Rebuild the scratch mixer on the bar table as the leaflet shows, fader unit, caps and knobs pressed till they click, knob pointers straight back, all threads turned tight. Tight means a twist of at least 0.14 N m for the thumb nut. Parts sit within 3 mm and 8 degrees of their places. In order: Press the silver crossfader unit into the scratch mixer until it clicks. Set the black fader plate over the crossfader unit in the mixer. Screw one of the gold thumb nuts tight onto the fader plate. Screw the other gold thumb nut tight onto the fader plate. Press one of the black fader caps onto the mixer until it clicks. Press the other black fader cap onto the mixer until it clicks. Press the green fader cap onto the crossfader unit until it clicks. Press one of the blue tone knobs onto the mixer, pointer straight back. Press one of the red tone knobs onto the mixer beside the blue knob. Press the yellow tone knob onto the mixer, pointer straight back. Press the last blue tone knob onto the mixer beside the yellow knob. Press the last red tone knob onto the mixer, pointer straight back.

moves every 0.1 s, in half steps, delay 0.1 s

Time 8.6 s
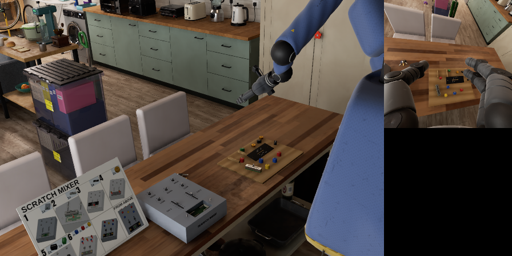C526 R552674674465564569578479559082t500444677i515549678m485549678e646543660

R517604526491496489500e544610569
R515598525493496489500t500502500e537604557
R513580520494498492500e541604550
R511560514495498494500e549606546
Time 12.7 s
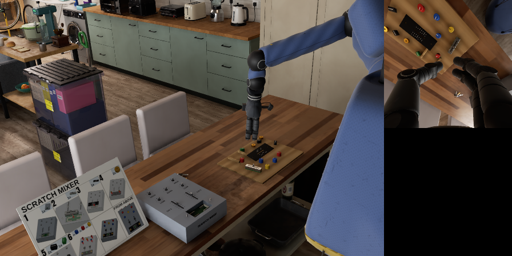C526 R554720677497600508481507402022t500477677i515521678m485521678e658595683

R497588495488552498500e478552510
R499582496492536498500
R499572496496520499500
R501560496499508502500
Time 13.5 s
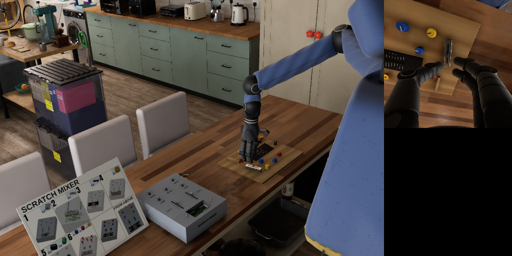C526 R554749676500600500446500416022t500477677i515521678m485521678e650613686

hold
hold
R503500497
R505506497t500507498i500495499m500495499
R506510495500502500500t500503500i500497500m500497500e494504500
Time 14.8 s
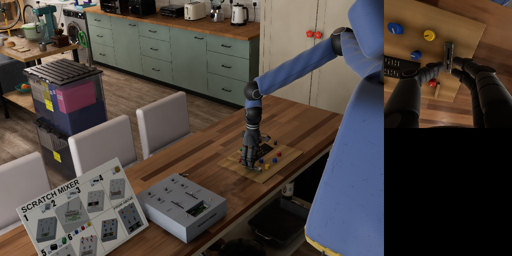C526 R555755676499600500446500416016t500480677i515519678m485519678e649616686

hold
hold
Rt500505500i500494500m500494500
hold
Rt500505500i500494500m500494500
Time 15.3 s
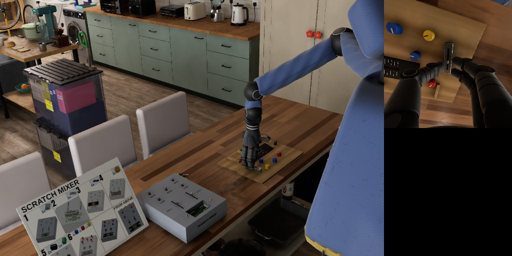C526 R556755676499600500446500416012t500482677i515516679m485516679e649616686

Rt500505500i500494500m500494500
Rt500505500i500494500m500494500
Rt500505500i500494500m500494500
Rt500501500i500498499m500498499
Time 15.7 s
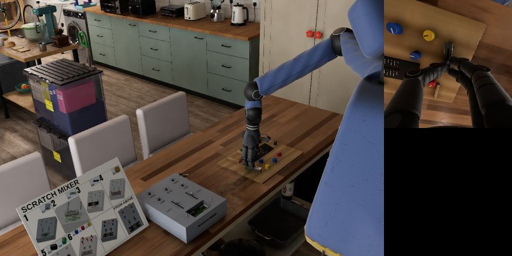C526 R555755676499600500446500416000t500489677i515509679m485509679e649616686

Rt500505498i500495498m500496498
Rt500510495i500491496m500492496
Rt500515492i500488494m500488494
Rt500513494i500490495m500490495
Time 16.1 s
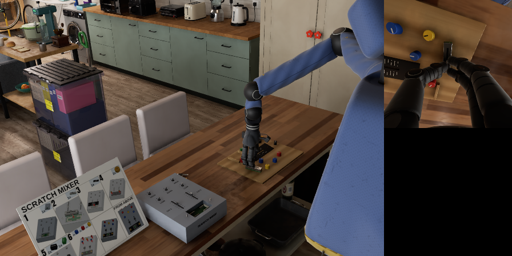C526 R555755676499600500446499416000t500489677i515508678m485508678e649616686

Rt500512495m500490496
hold
R501486496
R501466496
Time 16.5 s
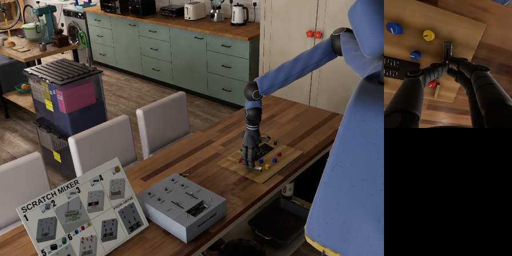C526 R556755676499600500446500416000t500489677i515508678m485508678e650615686

R501446496501500502500
R501434496503500509500
R502426494504500520500e581478493
R501422488507498533500e615488486
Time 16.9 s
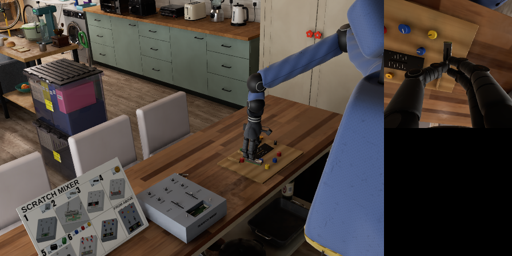C526 R555744676494600502446498416000t500489677i515508678m485508678e656612685

R492420477509492540500t500513493m500490495
R482426461510484543500t500515493i500488495m500489495
R470436445512478543500t500516492i500487494m500487494
R460448432512474545500t500517492
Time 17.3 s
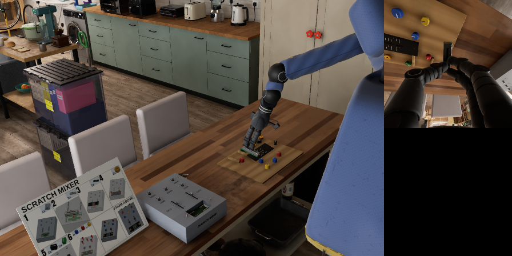C526 R551726668461592506458488410000t500489677i515508678m485508678e685613681

R452466423512472545500e580540478
R451484419513470546500e562546481
R451494419513470546500
R453500419510470545500
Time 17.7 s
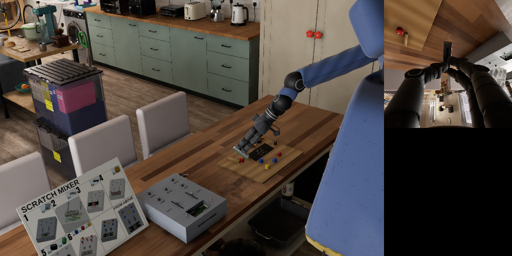C526 R541722653436577503479487403000t500489677i515508678m485508678e694618679

R453498421509470538500
R451500421511472526500e475526507
R447500419511472514500
R443500418510472507500
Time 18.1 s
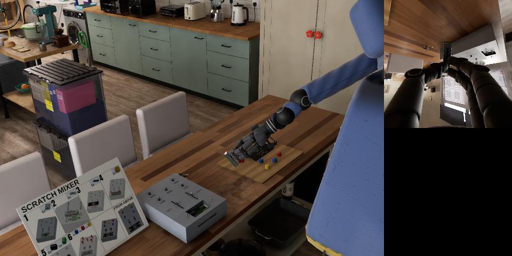C526 R531721636421562493502492400000t500489677i515508678m485508678e694627679

R445502417510472503500t500515493i500488495m500488495
R447498418510472501500t500513494i500490495m500490495e419500520
R449496418512472493500t500512495i500490496
R447496418516472482500e380486518
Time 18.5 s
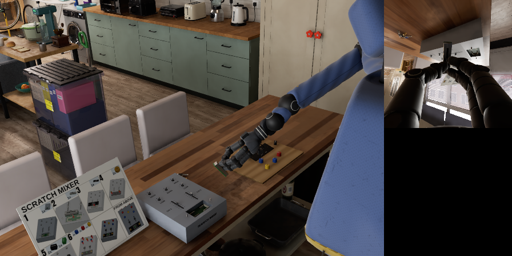C526 R519721618424562481523500403000t500489677i515508678m485508678e676628684

R448496424519474472500t500513494i500490495e366496514
R454496432517478470500t500515493i500489495m500489495e364496508
R459494440517480472500t500516492i500487494m500487494e360474500
R461494442519480472500t500517492e351450489
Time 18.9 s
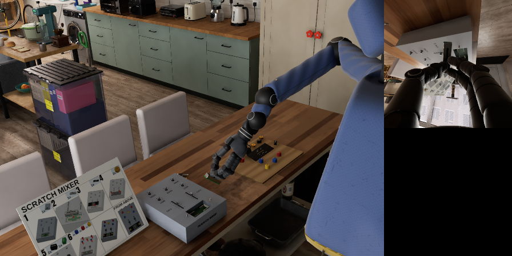C526 R509721603440577477542506409000t500489677i515508678m485508678e647626686

R462496445519482472500e346438479
R463498443519482472500e348438469
R462504445519480472500e348444457
R465516444517480472500e353454448
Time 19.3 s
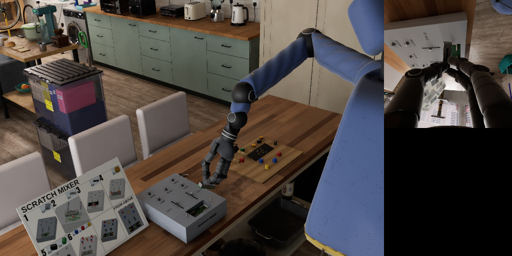C526 R500723590462591481558508419000t500489677i515508678m485508678e605612678

R463516447519482472500
R468522453519484470500
R473530458520486468500
R479532467520488468500
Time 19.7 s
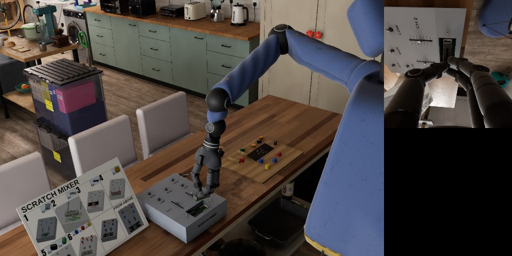C526 R494728580484598490570504428000t500489677i515508678m485508678e574604663

R486532477517494472500
R493530488513498479500
R497524495507498490500t500515492i500488494m500488494
R501514498t500512494i500491496m500491496
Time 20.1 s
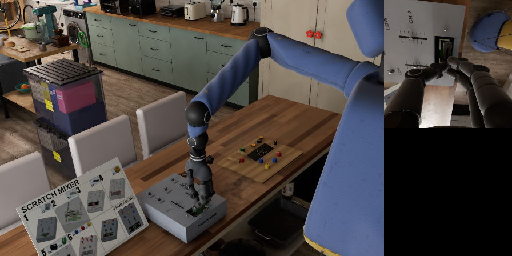C526 R492734578500600499572499431000t500489677i515508678m485508678e560603652

R502506499
R501500498502500501500
hold
hold
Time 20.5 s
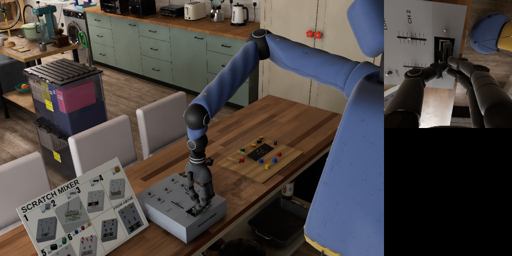C526 R492736578500600500573500431000t500489677i515508678m485508678e558605650

R499498496
hold
R496500499501502498500
R491500503501506498500
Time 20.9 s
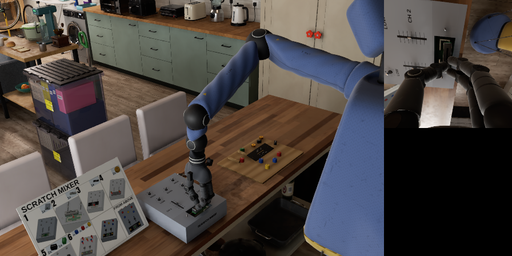C526 R492736578500600500572500431000t500489677i515508678m485508678e558604650

R491502503
R493502502502504499500
R496500501e493496494
hold
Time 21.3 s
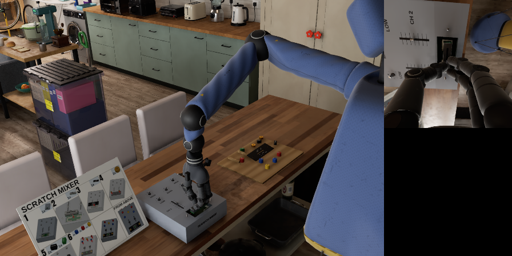C526 R490737579501600501570500428000t500489677i515508678m485508678e556605649

hold
hold
hold
R499500498
R497502495
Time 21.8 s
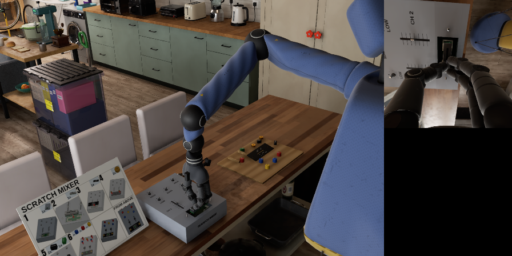C526 R490737579501600501570500428000t500489677i515508678m485508678e556604649

R499504496
R501504496
R501506496
R501508496
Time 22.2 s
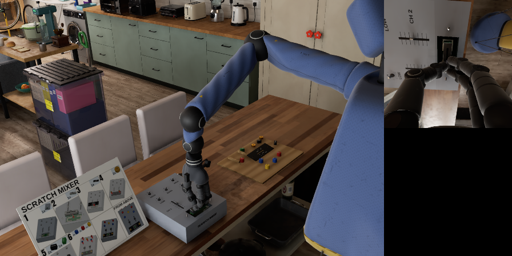C526 R490738579501600501570500428000t500489677i515508678m485508678e556605648

R499508498
R499508498
R501508496
R501498496t500513494i500490495m500490495
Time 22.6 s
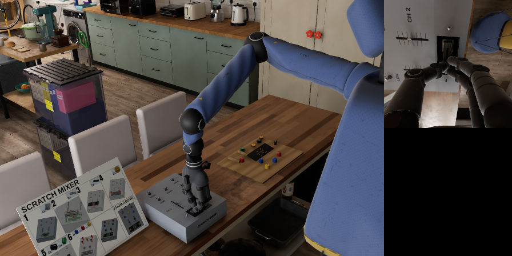C526 R490740579501600501570500429000t500489677i515508678m485508678e555607648

Rt500514493i500489495
Rm500489495
hold
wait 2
Rt500512495i500491496m500491496
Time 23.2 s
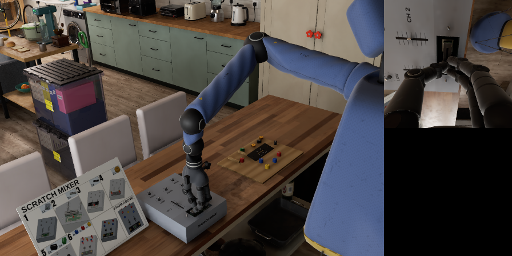C526 R490740579501600501570500428000t500489677i515508678m485508678e555607648

Rt500509496i500493497m500493497
R498500499t500508496i500494497m500494497
Rt500507497m500495498
R499500498i500494497
R499500496
R500500494t500507497m500494497
hold
R502500494m500494498
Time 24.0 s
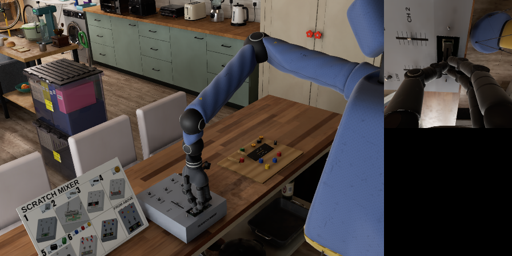C526 R489740579501600501570500428000t500489676i515508678m485508678e555607648

R504498495
R503498497
hold
R502498499
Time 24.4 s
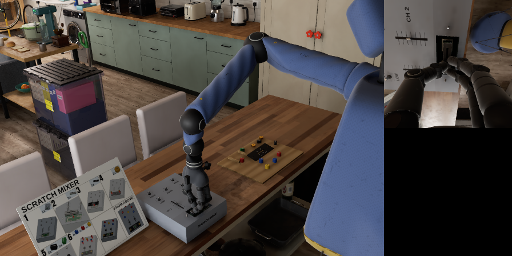C526 R490740579501600501570500429000t500489676i515508678m485508678e555607648

Rt500506498i500495498m500495498
R502498501t500507497
R500498500t500505498i500496498m500496498
hold
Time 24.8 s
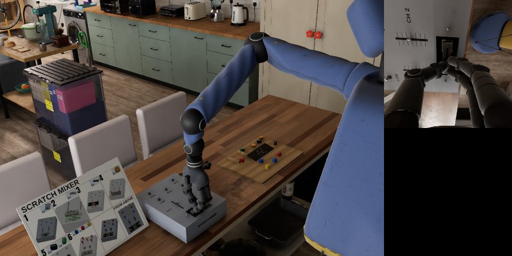C526 R490740579501600501570500429000t500488677i515508678m485508678e556607649

R497498497
hold
R497498495
R499500496
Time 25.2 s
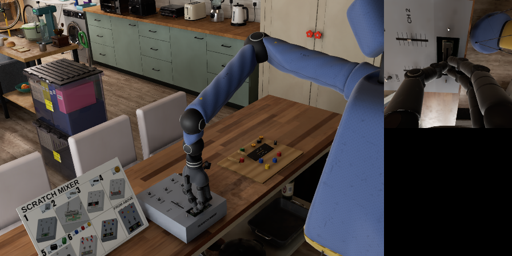C526 R490740579501600501570500429000t500489677i515508678m485508678e555607648

R499504496t500506497i500495498m500495498
R499506496
R499504496t500505498i500496499m500496499
Rt500506498m500496498
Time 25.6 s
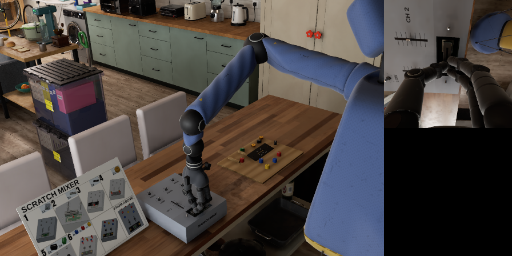C526 R490741579501600501570500429000t500489676i515508678m485508678e555608648

Ri500495498m500495498
hold
Rt500508496i500494497m500494497
R499500496t500514493i500489495m500489495
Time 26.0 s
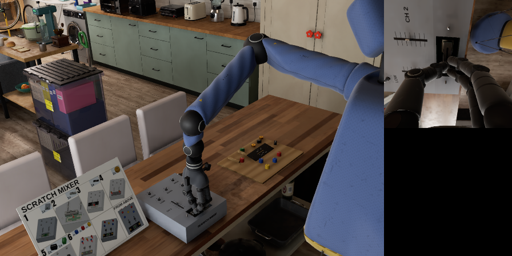C526 R490742579501600501570500428000t500489677i515508678m485508678e555608648

R499504496t500520489i500484492m500484492
R499508496
R499512496
R499516496
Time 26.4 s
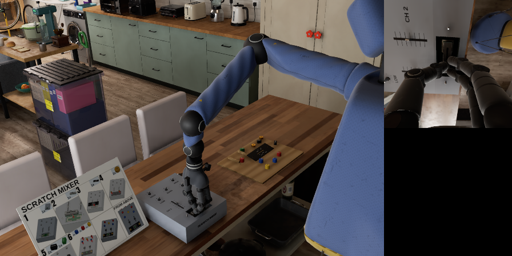C526 R490742579501600501570500429000t500489676i515508678m485508678e555608648

R499520498
hold
hold
R499514496t500518491i500486493m500486493
